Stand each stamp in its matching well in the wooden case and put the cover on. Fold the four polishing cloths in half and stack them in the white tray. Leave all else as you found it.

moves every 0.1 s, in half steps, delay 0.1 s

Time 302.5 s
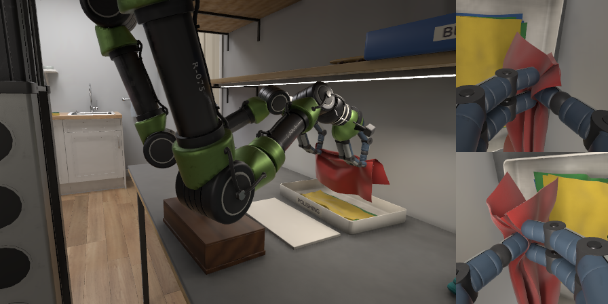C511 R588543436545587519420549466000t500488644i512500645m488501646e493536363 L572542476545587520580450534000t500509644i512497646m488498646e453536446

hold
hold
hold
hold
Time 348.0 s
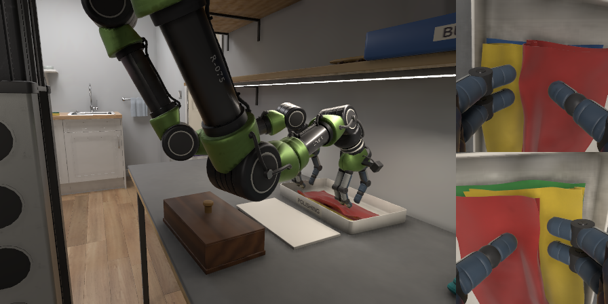C511 R586571436503600501409503459027t500478645i512522646m488521646e505530371 L565571479503600501590497544028t500523645i512478646m488478646e464531451

R501528494 L492528508
R500528496 L495530502
R499526497 L497528501
R499522497 L498524499
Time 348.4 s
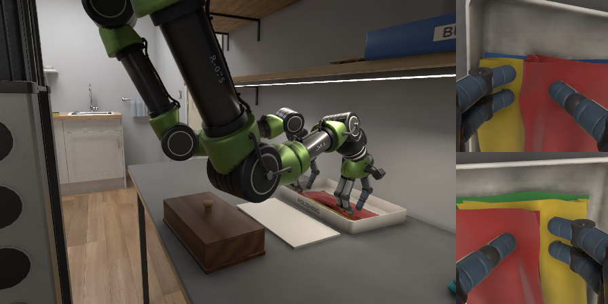C511 R586576435502600501409502458027t500478645i512522646m488521646e505531370 L564576480502600501590497544028t500523645i512478646m488478646e463532451

R498516499 L498516499
R498512499 L498510499
L498506499
hold
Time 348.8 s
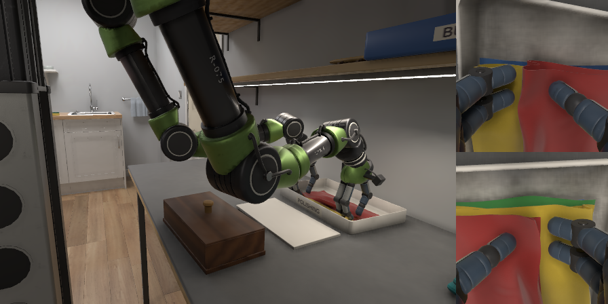C511 R587579435502600501409502458027t500478645i512522646m488521646e505531370 L564579480502600501590497544028t500523645i512478646m488478646e463532451

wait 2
L498500499
R498500499t500503500i500497500m500496500 Lt500496500i500504500m500503500
Rt500504500i500496500 Lt500495500m500504500
Rm500495500 Li500504500
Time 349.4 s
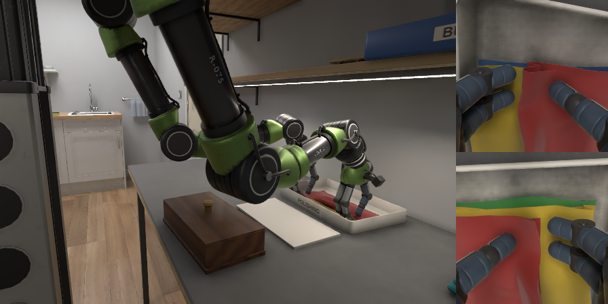C511 R586579435502600501409502458025t500479645i512521646m488520646e504531370 L564579480503600501590497544025t500522645i512479646m488479646e463532451

Rt500504500i500496500m500495500 L499500497t500495500i500504500m500504500
Rt500504500i500496500m500496500 Lt500495500i500504500m500504500
Rt500504500i500496500m500495500 Lt500495500i500504500m500504500
Rt500504500i500496500m500495500 L498498499t500495500i500504500m500504500
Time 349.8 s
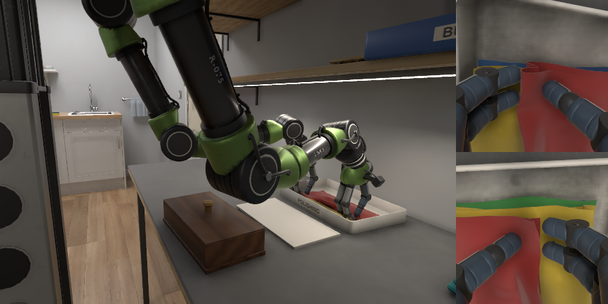C511 R586579435502600501409502458015t500484645i512516646m488515646e504531370 L564579480503600501590497544015t500516645i512484646m488483646e463532451

Rt500504500i500496500m500495500 Lt500495500i500504500m500504500
Rt500504500i500496500m500495500 Lt500495500i500504500m500504500
Rt500504500i500496500m500495500 Lt500495500i500505500m500504500
Rt500504500i500496500m500495500 Lt500495500i500505500m500505500
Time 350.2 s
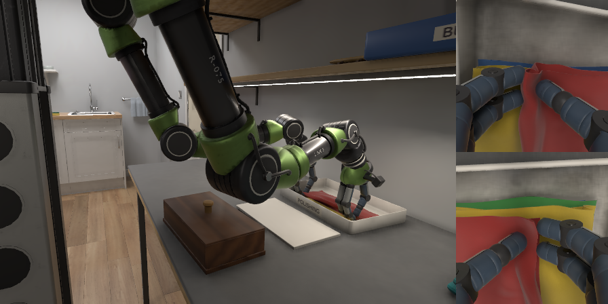C511 R586579435502600501409502458007t500487645i512512646m488510647e504531370 L564579480503600501590497544007t500511646i512487647m488487646e463532451

Rt500504500i500496500m500495500 Lt500494500i500506500m500505500
Rt500504500i500496500m500495500 Lt500498499i500507499m500506499
Rt500504500i500495500m500495500 Li500508499m500506500
Rt500505500i500495500m500494499 Li500504499m500506500
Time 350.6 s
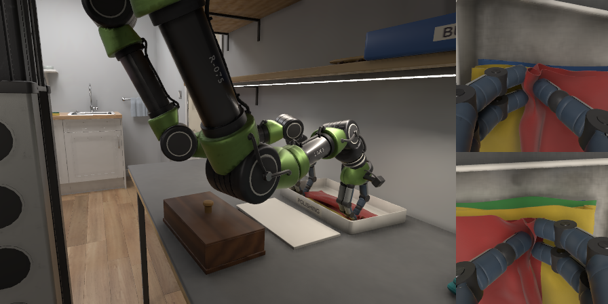C511 R586579435502600501409502458000t500491646i512508647m488506647e504531370 L564579480503600501590497544003t500510647i512489648m488492647e463532451

Rt500506500i500495500 Li500503498m500505500
Rt500502499i500494500 Lm500506499
Rt500507497i500495498m500493497 Lt500489495i500511495m500507496
Rt500517491i500488494m500485493 Lt500481490i500518492m500513493
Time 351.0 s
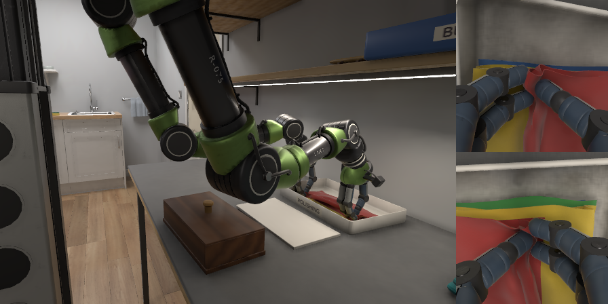C511 R586579435502600501409502458000t500491647i512505648m488505648e504531370 L564579480503600501590497544001t500511646i512490648m488496647e463532451

Rt500525486i500483490m500479489 Lt500474485i500524489m500517490
Rt500527484i500481489m500477488
Lt500476487
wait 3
R498496499 L498496499
R498492499 L498494499
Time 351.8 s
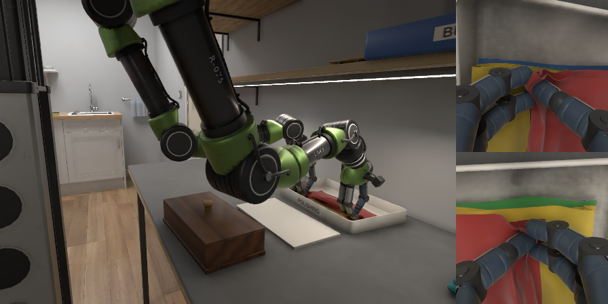C511 R586579435502600501409502458000t500493646i512503646m488504648e504531370 L564579480503600501590497544000t500509645i512492647m488497646e463532451

R498486499501500498500 L498486499
R498482499 L500482500503500499500
R496478498502498496500 L501476498
R496474500502498496500 L501474498503500497500
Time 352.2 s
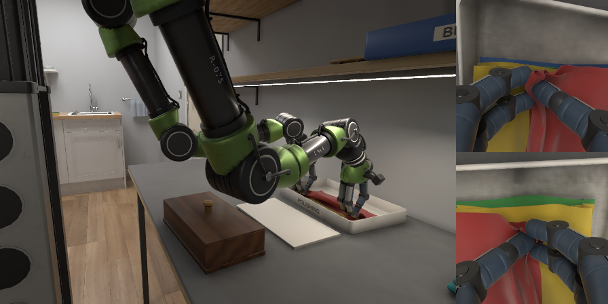C511 R586577435503600501409503458000t500493646i512503646m488504648e504531370 L564577480503600502590497544000t500509645i512492647m488497646e463532451

R496472500502498496500 L499472497
R496472500502498496500 L499472497502500496500
R496472498502498496500 L499472497502500496500
R498472499502498494500 L501472498502502494500
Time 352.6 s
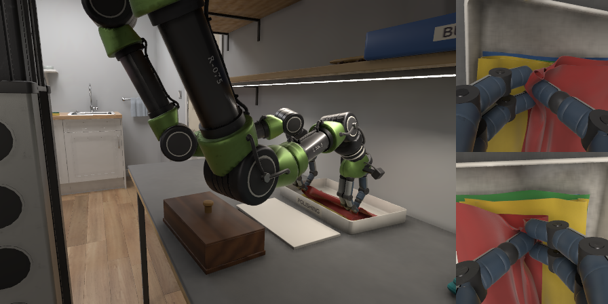C511 R586573435505600502410506457000t500493646i512503646m488504648e503531369 L564573480505600503590495544000t500509645i512492647m488497646e463532451

R498472499503500493500 L500472500503502493500
R498472499504500491500 L500472500504500491500
R500472500505500489500 L500472500505500489500
R500472500507500488500 L500472500507500488500
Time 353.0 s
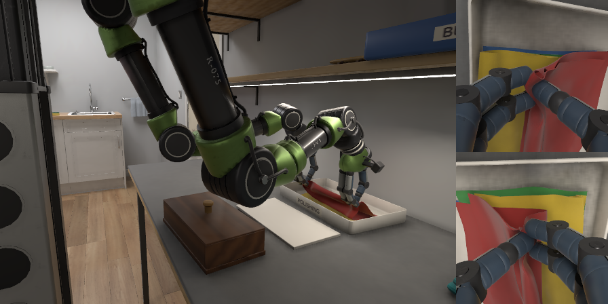C511 R586569436509599504410510457000t500493646i512503646m488504648e502532369 L565569480509600504590490543000t500509645i512492647m488497646e461533450

R500472500507500488500 L500472500507500488500
R500474500507500488500 L500472500507500488500
R502472501505500487500 L500472500505500489500
R500474500505500489500 L500472500505500489500
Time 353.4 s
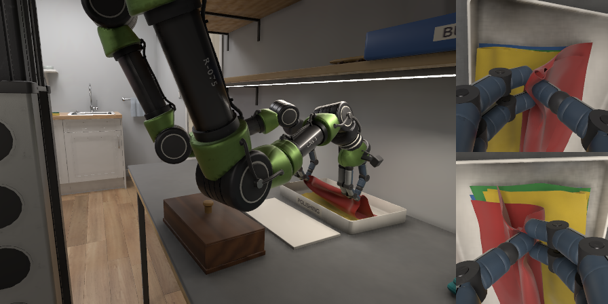C511 R587564436516598508411518458000t500493646i512503646m488504648e500533367 L565564480515598508589483543000t500509645i512492647m488497646e459534449

R500476500505500489500 L502474501505500489500
R500480500504500491500 L500478500504500491500
R500484500503500493500 L500484500503500493500
R500488500
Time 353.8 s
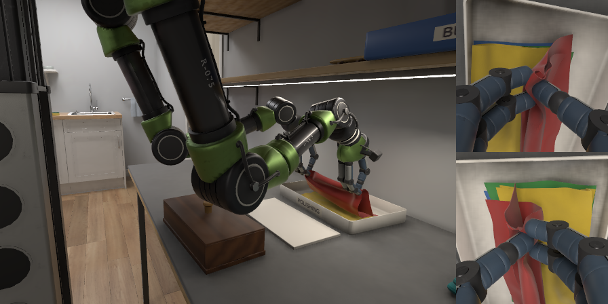C511 R587561436522597510412524458000t500493646i512503646m488504648e498534366 L566560481521597511588476542000t500509645i512492647m488497646e457534449

L498494499
R498496499501500498500 L499496497501500498500
hold
hold
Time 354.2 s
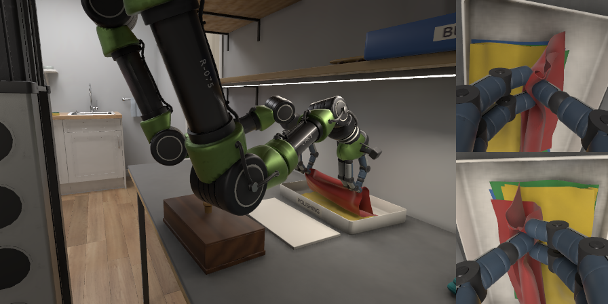C511 R587560436523597511413525458000t500493646i512503646m488504648e498534366 L566560481522597511587475542000t500509645i512492647m488497646e457535449

L498498499
hold
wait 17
R498492499501500498500 L498494499501500498500
R496486498502500494500 L496486498502500494500
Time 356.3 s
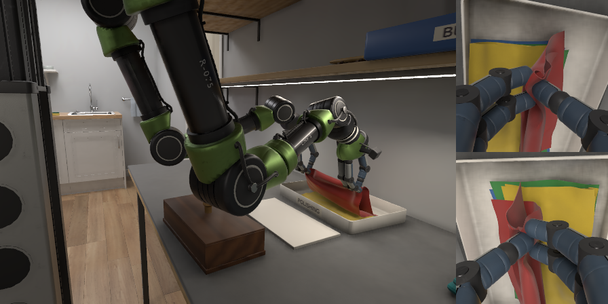C511 R587559436523597511413526458000t500493646i512503646m488504648e498534366 L566559481523597511587474542000t500509645i512492647m488497646e457535449

R495474496505500489500 L494476498505500489500
R493466495508500486500 L493466495508500486500
R492456494510500482500 L492458494510500482500
R491452496510500482500 L492454494510500481500
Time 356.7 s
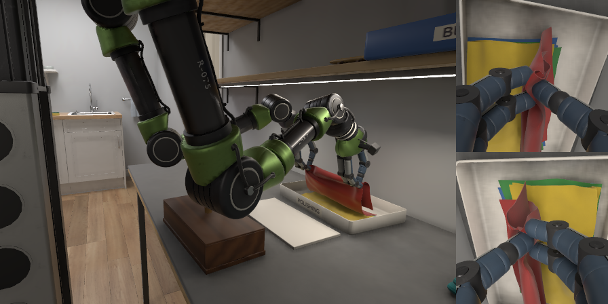C511 R587555436530594514415533459000t500493646i512503646m488504648e495535364 L565555480529594515585467541000t500509645i512492647m488497646e454536448

R490452493509498480500 L490452493509500480500
R486452492509498480500 L488452493509500480500
R481454490509500480500 L482454490508500482500
R478454486509500484500 L477454488507500483500
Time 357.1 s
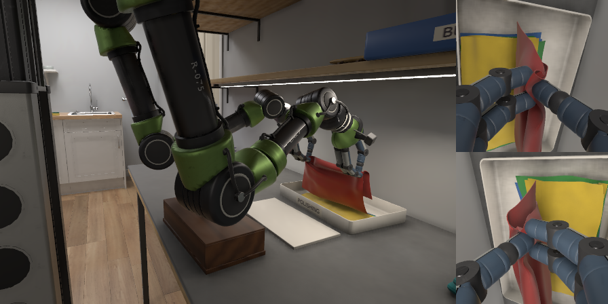C511 R585547435540590519419545461000t500493646i512503646m488503648e491537361 L564547479540590519581456539000t500509645i512492647m488497646e449537446

R474458485508500486500 L472458484508500486500
R470460483507500488500 L470460483507500488500
R467464481505500489500 L467464480507500490500
R463466480505500489500 L465466481505500489500
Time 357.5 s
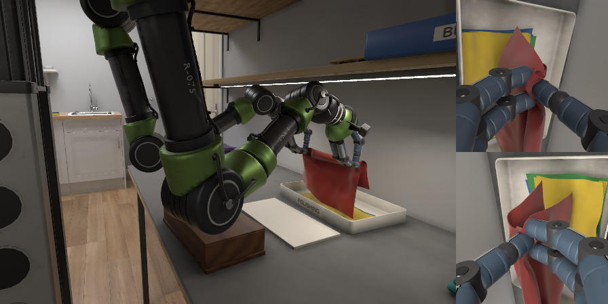C511 R581540432547585523423552463000t500493646i512503646m488503648e487538357 L559540477546586523577448537000t500509645i512492647m488497646e443539445

R462470477504500491500 L461472479504500491500
R458476476504500491500 L457474478504500491500
R456480477 L456480475
R456486477501500498500 L454484474501500498500
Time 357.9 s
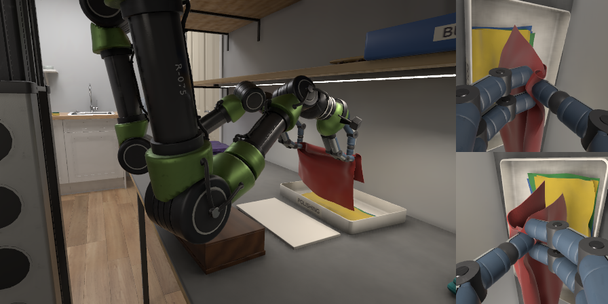C511 R575536429551583525426556464000t500493646i512503646m488503648e483539353 L554536474550583524575444536000t500509645i512492647m488497646e438540444

R454490476498500504500 L454488476499500502500
R456492475 L454492474498500504500
R454496474498500506500 L454494474498500506500
R454496474498500506500 L454498474498500506500
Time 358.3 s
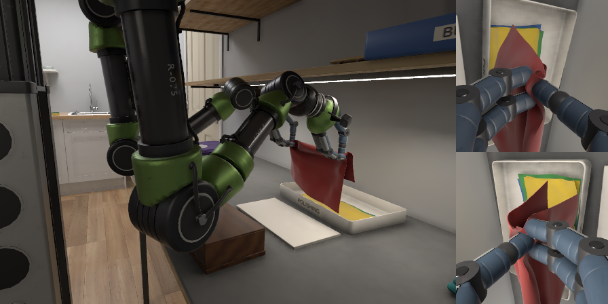C511 R567534425550583524425555464000t500493646i512503646m488503648e478540348 L546535469550583524575445536000t500509645i512492647m488497646e430540442

R453498473 L454498476
R454498474498500504500 L454500476498500506500
R454498474498500504500 L454498476
R454498476498500506500 L454498474498500506500
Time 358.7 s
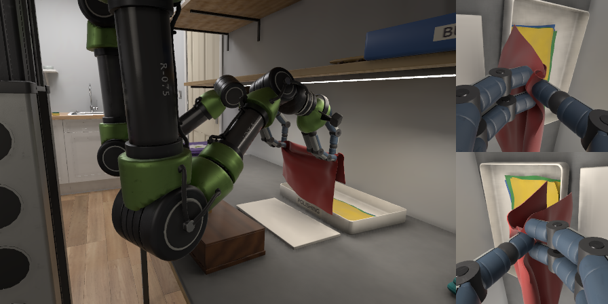C511 R560534421548585524424553463000t500493646i512503646m488503648e474540343 L538535465547585523577447537000t500509645i512492647m488497646e424540442

R454500476 L453498473
R454498476496500505500 L453498473498500506500
R453500473 L452498475
R453498473498500506500 L454500474498500506500
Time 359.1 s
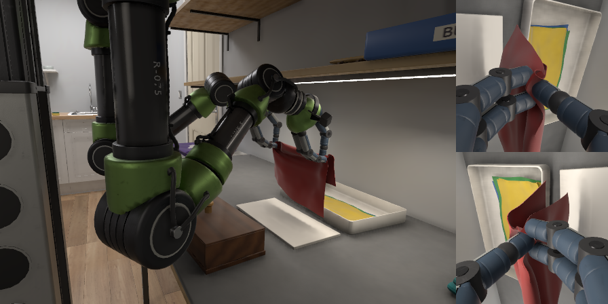C511 R553534417545586522422551462000t500493646i512503646m488503648e470540338 L531535461545586522578449537000t500509645i512492647m488497646e418540442

R453500473 L454500476
R454498476498500506500 L454500474498500506500
R460498476 L459498478
R465498481 L465498481498500504500
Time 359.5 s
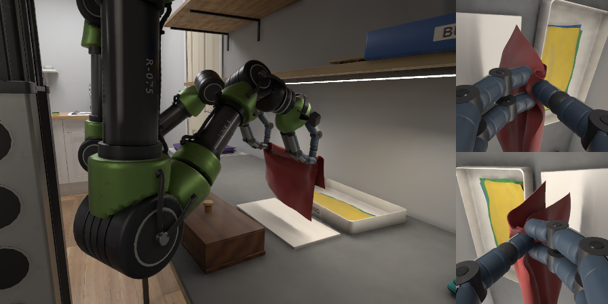C511 R545534413543588521421548462000t500493646i512503646m488503648e467540333 L524535457543588521579452538000t500509645i512492647m488497646e413540443

R474500485499500502500 L473498486
R481500490499500502500 L481500490
L488500493499500502500
hold
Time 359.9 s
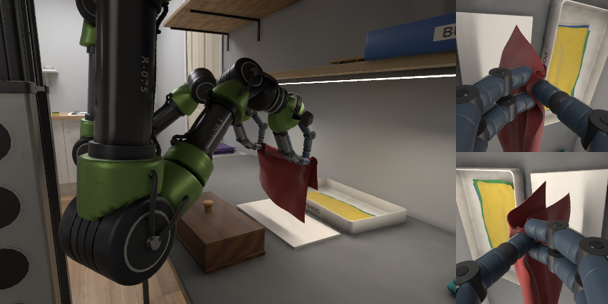C511 R542534411543588521421547462000t500493646i512503646m488503648e466539330 L520535455542588521579453538000t500509645i512492647m488497646e409539443

hold
hold
hold
L498498499
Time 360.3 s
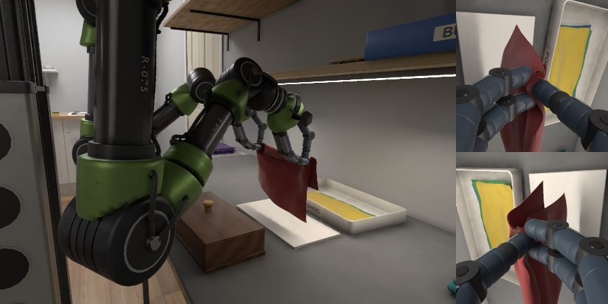C511 R542534411542588521421547461000t500493646i512503646m488503648e466539330 L520535455542588521580453538000t500509645i512492647m488497646e410539443

hold
hold
B500501500
B500507500
B500518500
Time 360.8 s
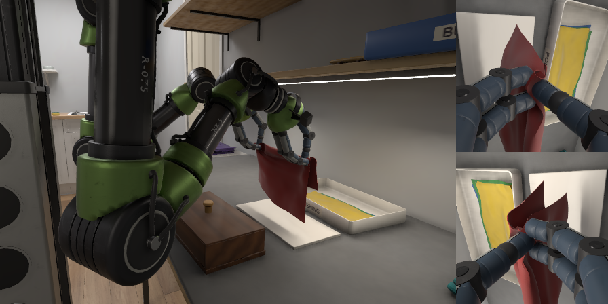C511 R541535411542588521421547462000t500493646i512503646m488503648e465539331 L520535456542588521580453538000t500509645i512492647m488497646e409539444

B499530500
B499541501
B499550501
B499558501
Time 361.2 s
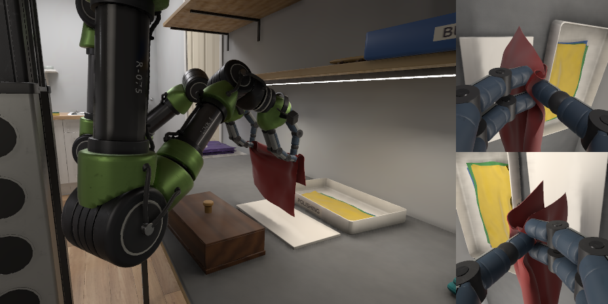C511 R534534425542588521421547461000t500493646i512503646m488504648e459539345 L513535470542588521580453538000t500509645i512492647m488497646e402539458

B498564501
B498568501
B498569501
B499569501
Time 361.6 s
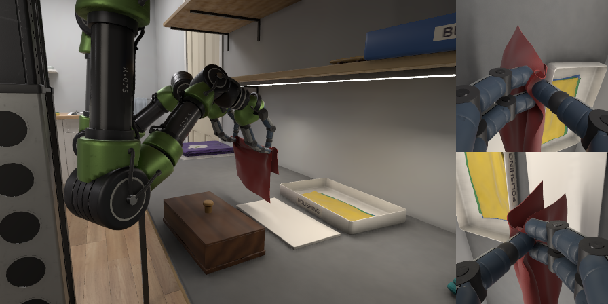C511 R522534449542588521421547461000t500493646i512503646m488504648e446539369 L500535494542588521580453539000t500509645i512492647m488497646e390539482

B499567501
B499564501
B498557501
B498549501
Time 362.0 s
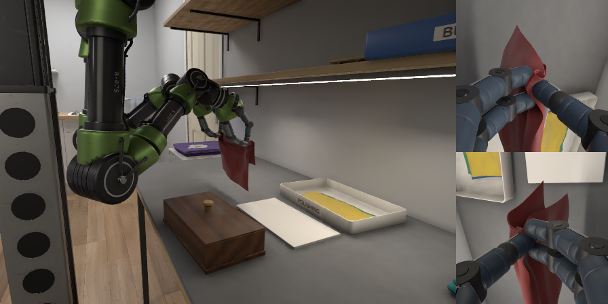C511 R509534474542588521421547461000t500493646i512503646m488504648e434539392 L487535518542588521579453539000t500509645i512492647m488497646e377539505

B499540501
B500530501
B500518500
L502500496500500500500
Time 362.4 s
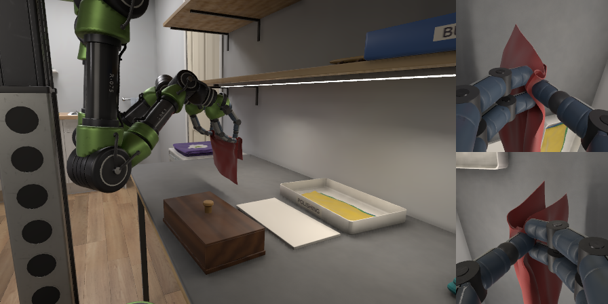C511 R503534485542588521421547461000t500493646i512503646m488504648e429539402 L481535529542588521579453539000t500509645i512492647m488497646e372539515

L502498494
L501498494
hold
hold
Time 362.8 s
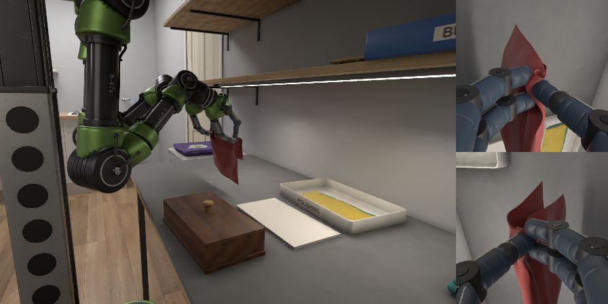C511 R503534484542588521421547461000t500493646i512503646m488504648e428539404 L481535529542588521579453539000t500509645i512492647m488497646e371539516

hold
hold
hold
hold
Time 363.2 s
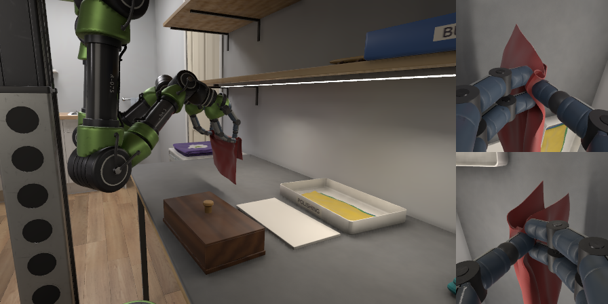C511 R503534485542588521421547461000t500493646i512503646m488504648e428539404 L481535530542588521579453539000t500509645i512492647m488497646e371539516

hold
hold
hold
hold
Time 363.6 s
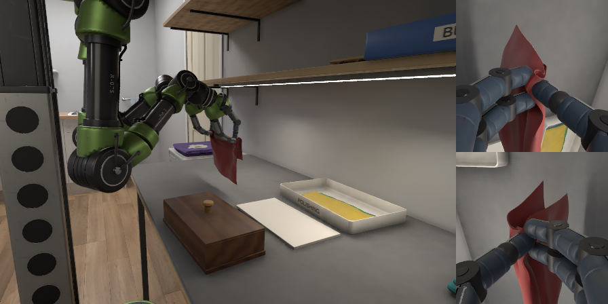C511 R503534485542588521421547461000t500493646i512503646m488504648e428539404 L481535529542588521579453539000t500509645i512492647m488497646e371539516

hold
hold
hold
hold
hold
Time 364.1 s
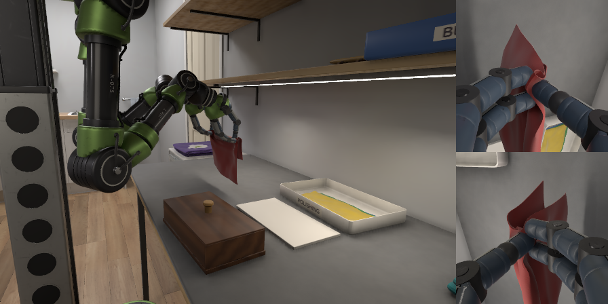C511 R503534485542588521421547461000t500493646i512503646m488504648e428539404 L481535529542588521579453539000t500509645i512492647m488497646e371539516

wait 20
R498504499 L498504499
R498510499 L498510499501500498500
R498520499501500498500 L498520499
R498526499502500496500 L498526499502500496500
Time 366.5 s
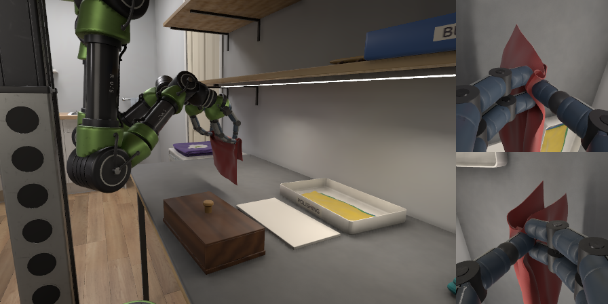C511 R503536485542588521421547461000t500493646i512503646m488504648e428539403 L481536529542588521579453539000t500509645i512492647m488497646e370539517

R498534499 L498534499502500496500
R500538500502500496500 L500538500502500494500
R503540503502500494500 L504538502502500494500
R508536506505500493500 L509536504503500493500
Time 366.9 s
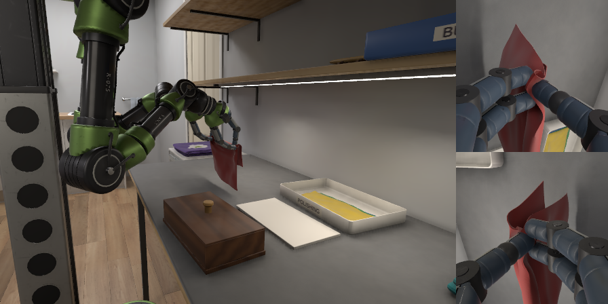C511 R503542485544587522422549461000t500493646i512503646m488504648e425538399 L481542530544587522578451538000t500509645i512492647m488497646e365538517

R514534508506500492500 L517532507504502491500
R519530510507500490500 L521530511505500489500
R523528512505500487500 L523530512505500487500
R525528513505500487500 L525528513505500487500
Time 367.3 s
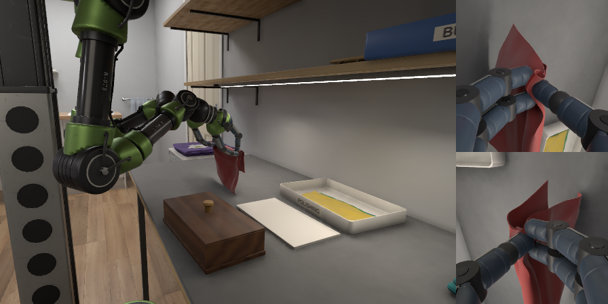C511 R506547487548584524424554463000t500493646i512503646m488504648e424538397 L484547531548584524576446537000t500509645i512492647m488497646e363537517

R527528514505500487500 L527528514507500488500
R527528514507500488500 L527526514507500488500
R527526514507500488500 L527526514507500488500
R527526514507500488500 L527526514505500487500
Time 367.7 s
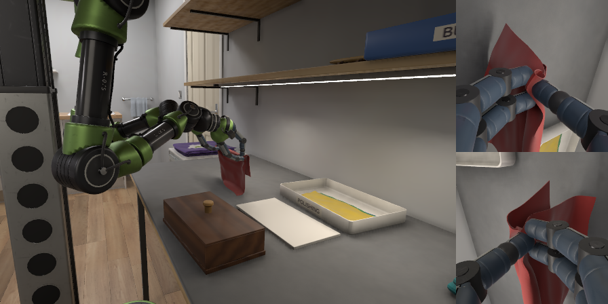C511 R511552489554580527429561465000t500493646i512503646m488504648e424538397 L490552534554579527571439535000t500509645i512492647m488497646e363537516

R527526514505500487500 L527526514505500487500
R527528514505500487500 L527526514505500487500
R527528514505500487500 L525528513505500487500
R527526514505500487500 L526528511505502487500
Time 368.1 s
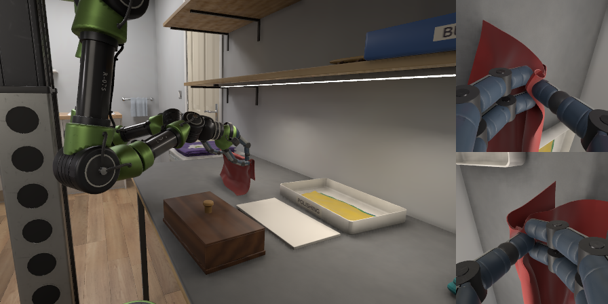C511 R516556492560575529433566467000t500494646i512503646m488504648e424538398 L494556536560575529567433533000t500509645i512492647m488497646e364538516

R527526514507500488500 L525528513507502488500
R525526513507500488500 L527526514507500490500
R524524510507500490500 L523522512505500489500
R520520509504500491500 L522518509504500491500
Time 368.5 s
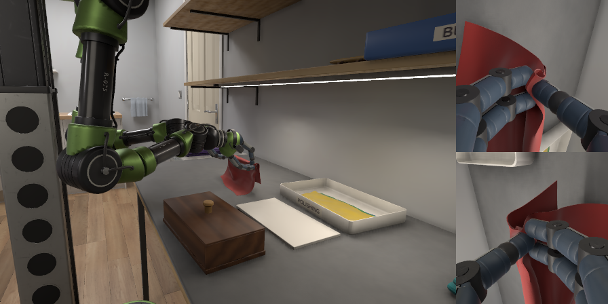C511 R520560494564570532437571469000t500494646i512503646m488504648e424538400 L498560538564570532563429531000t500509645i512492647m488497646e365538515

R515514506503500493500 L515514506503500493500
R508510506 L509510504
L503506503502500496500
hold
